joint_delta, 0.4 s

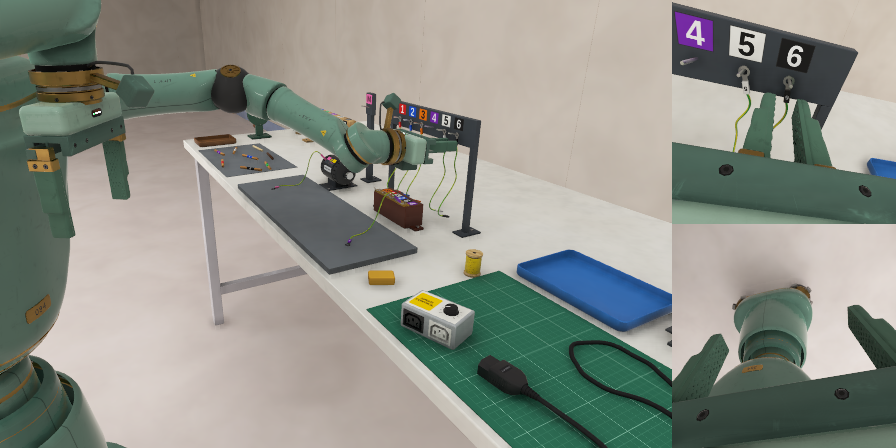R joints 129 41 -83 125 -103 121 -135, 387 -142 215, 0 0 -100, 0 -100 0, 110. L joints 111 25 -121 56 34 -70 -50, 838 367 175, 84 54 -8, 55 -84 0, 17. Torso joints 199. Base. Camera 719 -647 416, -10 92 -38, 99 10 0

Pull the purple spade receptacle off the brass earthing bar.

R501500500499500501500500 L564609551729758403398494
